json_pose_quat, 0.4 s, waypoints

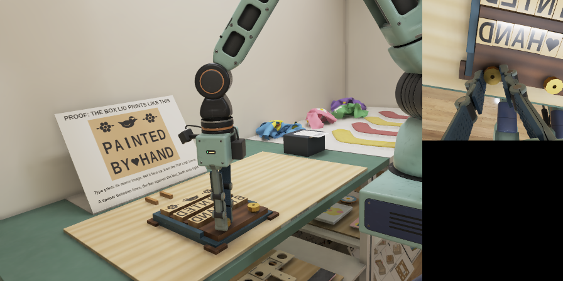R 343 249 60, 1 0 -100, 44 -90 0, 25. Base. Camera -134 728 379, 70 -68 -22, -71 -70 -8
{"arm": {"position": [0.343, 0.249, 0.060], "rotation": [0.001, 0.975, 0.223, 0.005], "gripper": 0.025}, "base": [0.000, 0.000, 0.000]}

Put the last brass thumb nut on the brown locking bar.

{"arm": {"position": [0.344, 0.248, 0.059], "rotation": [0.000, 0.972, -0.234, 0.005], "gripper": 0.020}}
